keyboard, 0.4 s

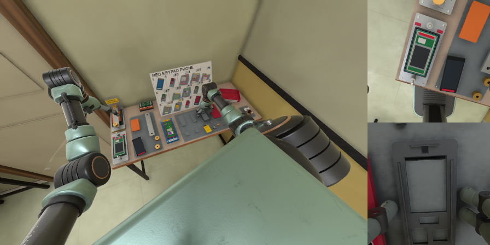R 152 717 570, 0 100 0, -94 0 -34, 67, tips 0 -43 145, 12 41 147, -12 41 147. L -400 490 345, 0 100 0, 82 0 57, 126, tips 0 75 145, 12 -74 147, -12 -74 147. Base. Head -35 55. Camera 735, 0 82 57, 100 0 0

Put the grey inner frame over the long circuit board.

R> x10 thumb 0 5 1 index 0 -5 0 middle 0 -6 0
